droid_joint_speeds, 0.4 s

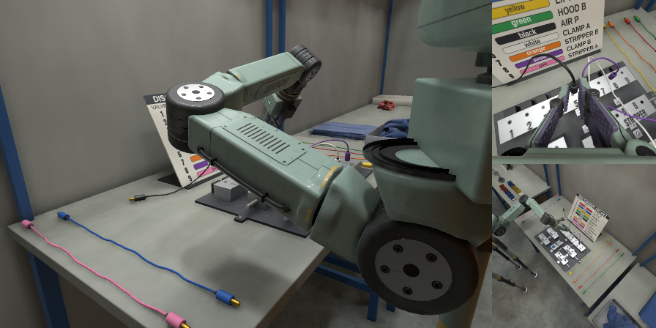R joints 19 107 76 98 110 86 -71, 492 -585 168, 43 -50 -75, -74 -67 2, 15. Torso joints 605. Base. Camera 339 345 362, 22 -93 -31, -97 -22 -2

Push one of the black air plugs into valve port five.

[-0.05, -0.12, 0.17, 0.14, 0.30, -0.18, -0.13, 1.00, 0.000, 0.000, 0.000, 0.000]
